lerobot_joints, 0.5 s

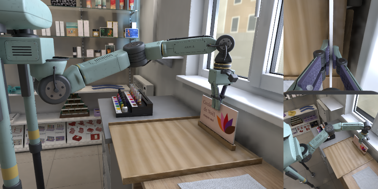R joints -23 109 95 55 -109 -97 -125, 873 -65 149, 0 0 -100, 100 4 0, 4. Torso joints 609. Base. Camera 390 -801 402, 21 95 -25, 98 -21 2
{"j1.pos": -22.7, "j2.pos": 108.9, "j3.pos": 95.1, "j4.pos": 55.1, "j5.pos": -108.5, "j6.pos": -96.7, "j7.pos": -125.1, "grip.pos": 3, "t1.pos": 609.2, "forward.pos": 0.0, "left.pos": 0.0, "turn_left.pos": 0.0}

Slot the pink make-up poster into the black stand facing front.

{"j1.pos": -30.1, "j2.pos": 114.0, "j3.pos": 92.7, "j4.pos": 58.7, "j5.pos": -112.1, "j6.pos": -100.0, "j7.pos": -122.4, "grip.pos": 0, "t1.pos": 608.9, "forward.pos": -0.1, "left.pos": 0.0, "turn_left.pos": 0.0}
